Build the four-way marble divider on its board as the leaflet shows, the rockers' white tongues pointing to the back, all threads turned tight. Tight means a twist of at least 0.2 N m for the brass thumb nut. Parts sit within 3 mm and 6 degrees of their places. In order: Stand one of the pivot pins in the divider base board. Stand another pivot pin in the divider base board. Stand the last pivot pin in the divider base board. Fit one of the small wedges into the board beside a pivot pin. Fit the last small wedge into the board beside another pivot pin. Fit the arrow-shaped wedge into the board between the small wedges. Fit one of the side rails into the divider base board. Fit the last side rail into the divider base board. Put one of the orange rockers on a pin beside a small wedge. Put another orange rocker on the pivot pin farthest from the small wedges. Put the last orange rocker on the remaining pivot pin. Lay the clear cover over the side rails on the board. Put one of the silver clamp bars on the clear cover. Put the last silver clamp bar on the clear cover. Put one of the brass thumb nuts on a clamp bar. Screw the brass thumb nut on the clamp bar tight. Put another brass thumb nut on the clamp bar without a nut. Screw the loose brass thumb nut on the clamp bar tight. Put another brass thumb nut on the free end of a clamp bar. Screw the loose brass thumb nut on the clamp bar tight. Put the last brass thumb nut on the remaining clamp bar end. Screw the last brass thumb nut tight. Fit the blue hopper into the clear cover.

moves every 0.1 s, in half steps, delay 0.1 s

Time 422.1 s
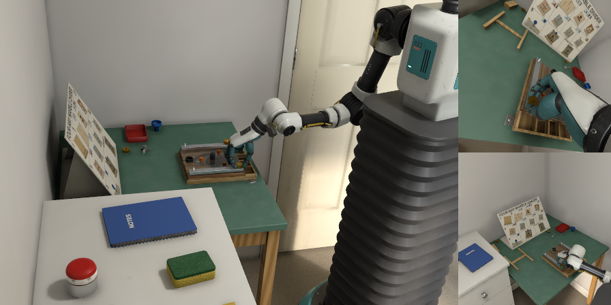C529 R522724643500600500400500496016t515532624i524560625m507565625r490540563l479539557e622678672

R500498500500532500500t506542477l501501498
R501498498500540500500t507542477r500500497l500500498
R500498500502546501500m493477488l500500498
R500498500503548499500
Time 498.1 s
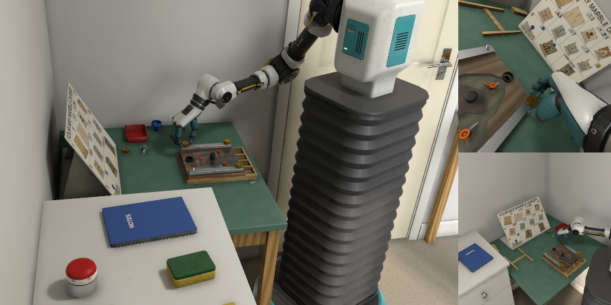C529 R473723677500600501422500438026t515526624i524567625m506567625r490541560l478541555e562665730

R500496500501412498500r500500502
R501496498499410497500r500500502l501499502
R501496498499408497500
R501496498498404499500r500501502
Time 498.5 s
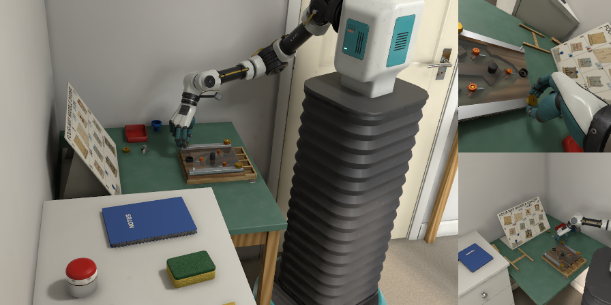C529 R473723677500600501469501405026t515526624i524567625m507567625r490540564l479539559e551659730

R501496496498396499500
R504494495499408497500
R504492495499444497500
hold
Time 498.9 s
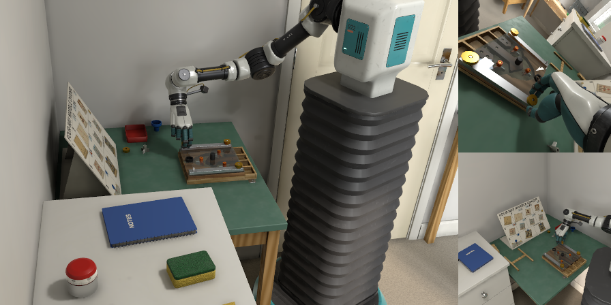C529 R473723677499600500533500406026t515526624i524568625m507567625r490540566l479539559e538658715

hold
hold
hold
R503498499500508500500t500505500i500496500m500496500
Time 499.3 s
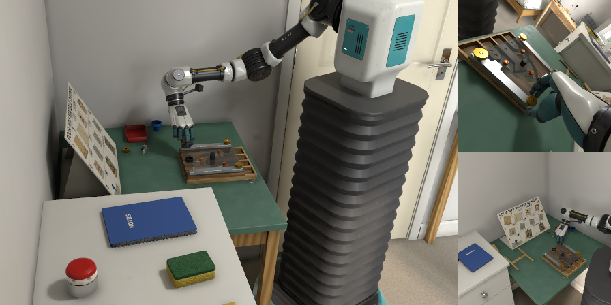C529 R473723677500600500541500409026t515526624i524568625m507567625r490540566l479539559e536658712

R503498499500520500500
R502498501500554500500t500501500i500496500m500496500
R503496499500584500500t501509498i499498499m499498499r500500499
R504496499500598500500t503520494i498493498m499493497r500500497l500500498
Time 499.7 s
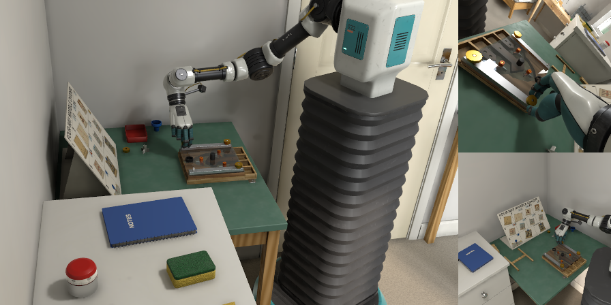C529 R473723677500600500526500403022t514528625i524565625m507564625r490540566l479539559e539658717

R504496499500594500500t504530488i498488495m499488494
R503496497499590502500t504527489i498488496r500500497l501500497
R501496496499588502500i498486496m500487495r500500497
R502494494499586502500t505525490r500500497l501501498
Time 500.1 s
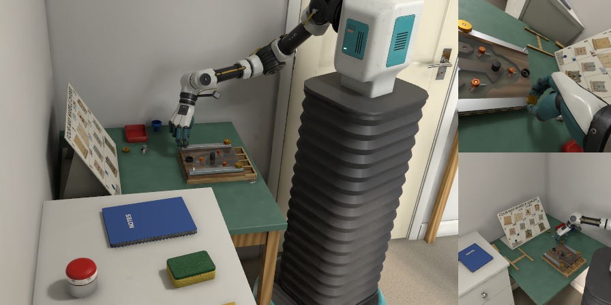C529 R473723678501600501462501407017t514532624i524565625m506564624r490540563l479539557e552659731

R501496496499586502500t505525491r500500497l500500498
R501496496499588502500t504523492i498488496m499489496r500500497l500500498
R501496496499592502500t504520493i498490497m499492497l500500498
R501496496502600501500t503515496i499493498m500494498r500501497l500501498
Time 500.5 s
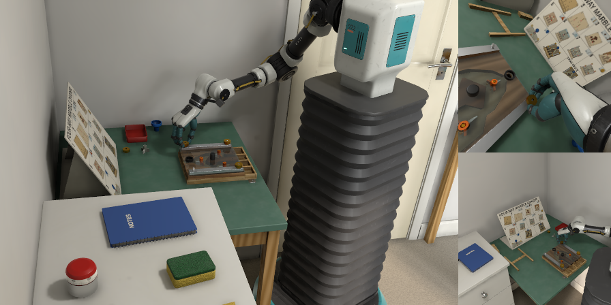C529 R473723678500600500417500444018t514531624i524564625m506563625r490540560l479540554e563666729

R499496496502610501500t503513496i499494498m500495498l500501498
R499496496502620501500t503512497
R499496496502626501500t502512497m500496498r499501499l500501499
R499496497503624499500t502514496i499493498m500495498
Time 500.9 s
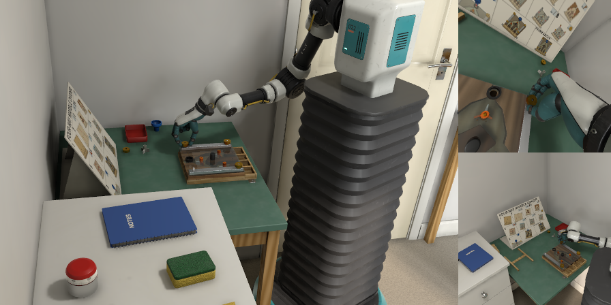C529 R473723677500600499401501514019t515530624i524564625m506563625r490541557l479541552e570676711

R499496497503624499500t502516495r499501499
R499496497503624499500t503517495i499492498m500494498r500502499
R498496499504624499500t503518495
R498496499503624499500t503518494
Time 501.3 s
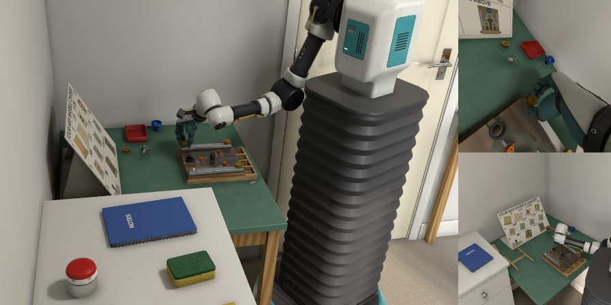C529 R473723677500600498445501583019t514530624i524564625m506563625r490542556l478542551e562677689

R498496499503626499500
R498494499503624499500t504517495i499493498
R500494500503624499500
R499494502501604498500
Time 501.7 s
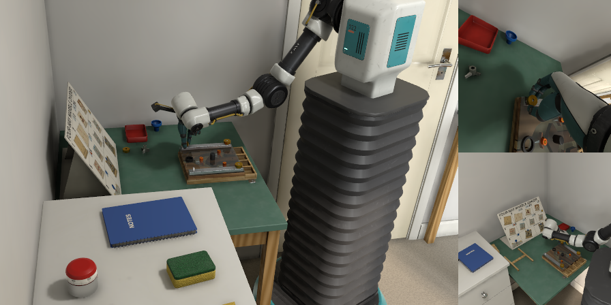C529 R473724677500600499526501597019t513530624i524563625m506563625r490543556l478542551e543667675

R501494503501560498500
hold
hold
hold
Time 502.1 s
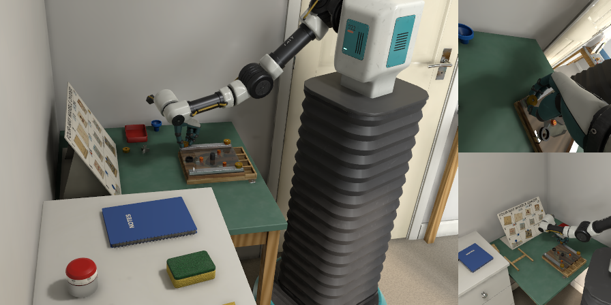C529 R473724677500600500566500575019t513530624i524564625m506564625r490543556l478542551e533658672

R501494503500492500500t503509498i499496499m500496498
R501496503500476500500t500501500i500499500m500499500
R501496503500438500500t500498500i500502500m500502500
R502496501500402500500t500497500i500503500m500504500
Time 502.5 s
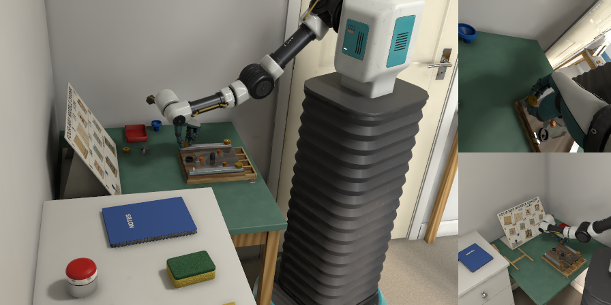C529 R473723677500600500562500579020t513529624i524564625m506564625r490543556l478542551e534659672

R504496499500382500500
R504496499502376501500i500501500
R504496499501376503500r500498502l500499501
R504498499499378502500r500498504
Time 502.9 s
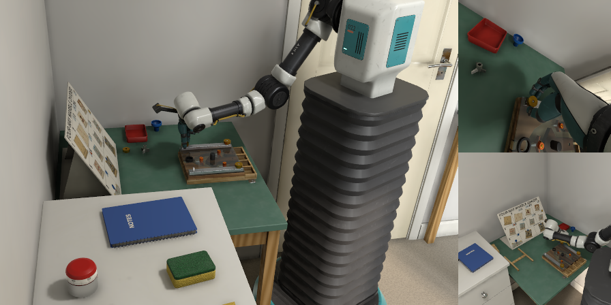C529 R473723677501600500493500600026t513526624i524567625m506567625r490543556l478542551e550671679

R502498501500378500500t501500500r500498503l500499501
R502496501500376500500i500501500r500498503l501498503
R501496498499376502500r500498503l501499505
R503496499499378502500r500500502
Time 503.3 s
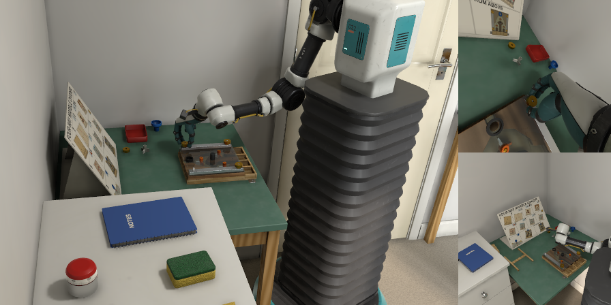C529 R473723677501600500421501561027t514526624i524567625m506568625r490541559l478540553e566678696

R503498499499378502500r500500502
R501498498498382499500t501500500r500500502l500500502
R501496498498392499500r500500502
R501496498498402499500r500500502l500500502
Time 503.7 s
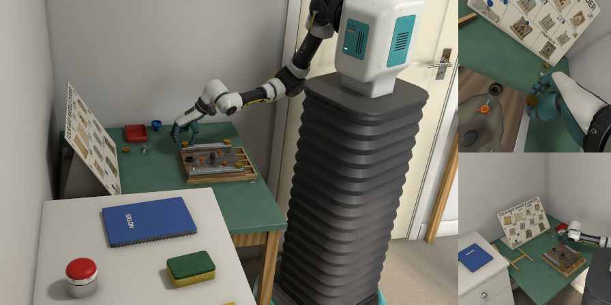C529 R473724677500600501401501483027t514526624i524568625m506568625r490540563l479539557e568673719

R501496498498408499500r500500502
R499498497496412499500r500500502
R498496499496416499500
R500496500498416499500
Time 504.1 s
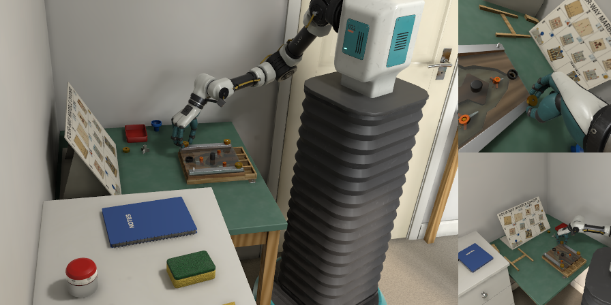C529 R473723677500600501432501427027t515526624i524568625m506568625r490540565l478539559e559663731

R500494500498412499500
R499494497499408497500
R499494497499404497500
R501496496499398497500
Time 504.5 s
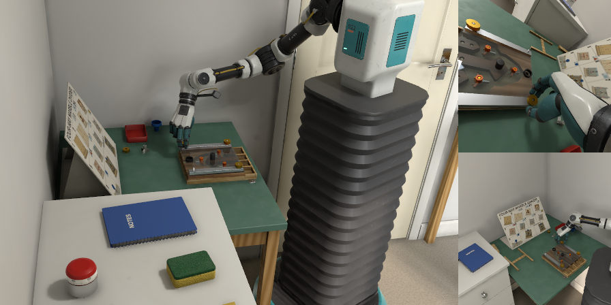C529 R473723678499600501485501401027t515526624i524568625m506568625r490540566l478539559e548659728

R501494496499410497500
R504494495499446497500
R505494497
hold
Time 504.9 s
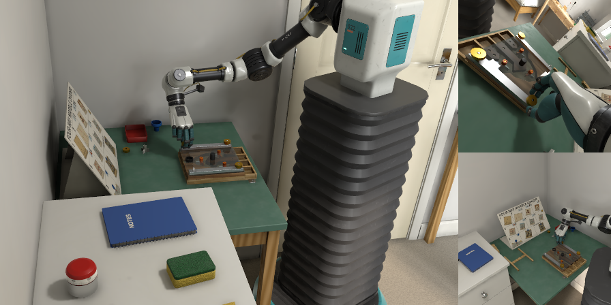C529 R473723677499600500540500408027t515526624i524568625m506568625r490540566l478539559e536658713

hold
R502496501500508500500t500505500i500496500m500496500
R501498498500520500500
R500498500502552501500i500496500m500496500
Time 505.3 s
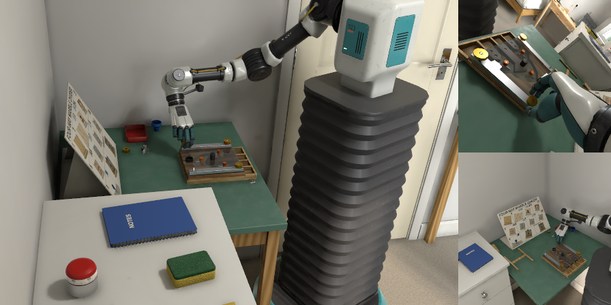C529 R473723677500600500540500408025t515527624i524567625m506567625r490540566l478539559e536658713

R503498499502584501500t501510498i499496499m500497499r500501499
R504496499500598500500t502522492i498491497m500492496r500500497l501500498
R504496499497594501500t504527489i498487495m500489494
R503496497497590501500t504522492i499489496m500491496r500500497l501500497
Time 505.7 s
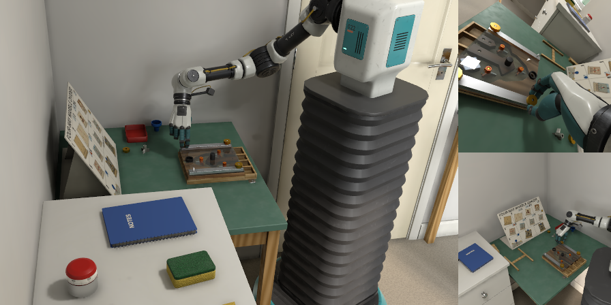C529 R473724677500600501493501400018t514531624i524565625m506563625r490540565l479539559e546659726

R503494497499588502500i498487496m500490496r500500497
R504494495499586502500m499489496r500500497l500500498
R502494494499586502500t505521493i498488497r500500497l500500498
R501494496499590502500t505519494i498489497m500491497r500500497l500501498
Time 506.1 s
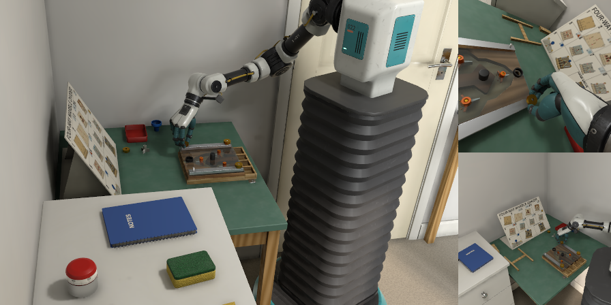C529 R473724678500600500438501422017t513532624i524564625m506563624r490540561l479539556e557662732

R501496496500594500500t505518494i499490497m500492497l500501498
R501496496502600501500t504515496i499492498m500494498r500501498l500501498
R499496496502612501500t504512496i499493498m500495498l500501498
R499496496502620501500t504511497m500496498l500501498
